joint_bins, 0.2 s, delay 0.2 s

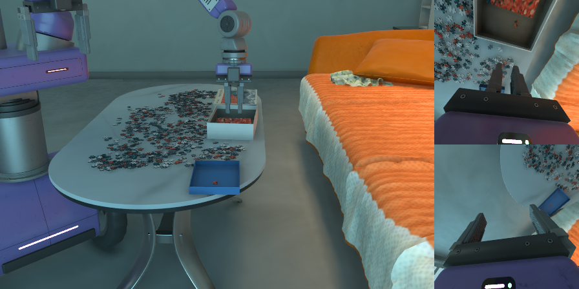R joints -29 43 -17 82 -9 62 21, 513 -52 315, 0 0 -100, 0 100 0, 94. L joints 35 55 8 72 -26 44 -61, 518 414 104, 7 -8 -99, 73 69 0, 22. Torso joints 17. Camera 1378 -425 453, -69 63 -35, 67 74 -1

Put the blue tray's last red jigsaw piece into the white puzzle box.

128 128 128 128 128 128 128 255 123 140 137 117 135 123 129 59 128
